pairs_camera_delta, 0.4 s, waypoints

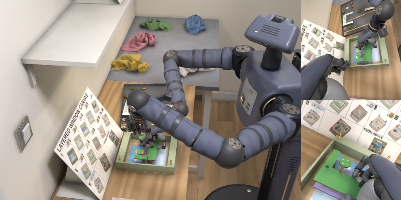R 11 220 1594, -5 94 34, -99 -10 12, 22, tips 16 21 107, 17 71 108, 6 45 63, -11 43 56, -22 42 51. L -14 133 1274, 21 88 42, 30 35 -89, 96, tips 15 12 123, 21 -106 124, 4 -106 125, -13 -107 122, -28 -104 102. Base. Camera 1165, -2 -81 -59

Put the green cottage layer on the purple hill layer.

R: position x=+0 y=+6 z=+4 grip=-15 thumb thumb_x=+0 thumb_y=+9 thumb_z=-3 index index_x=+2 index_y=-10 index_z=-4 middle middle_x=+0 middle_y=+0 middle_z=+0 ring ring_x=+0 ring_y=+0 ring_z=+0 little little_x=+0 little_y=+0 little_z=+0 | L: position x=+0 y=+0 z=+0 rotation rx=-0.1 ry=-0.1 rz=+0.0 | base forward=+0 left=+0 turn_left=+0.0
